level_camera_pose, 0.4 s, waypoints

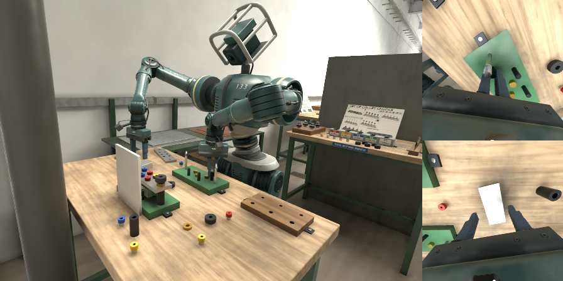R -305 328 970, 0 100 -1, -83 1 56, 66. L 22 347 842, 0 100 -1, -100 0 2, 11. Base. Camera 402, 1 25 97, 100 -5 0
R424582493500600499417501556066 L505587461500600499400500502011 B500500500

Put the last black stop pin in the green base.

L505588461500600499400500502021
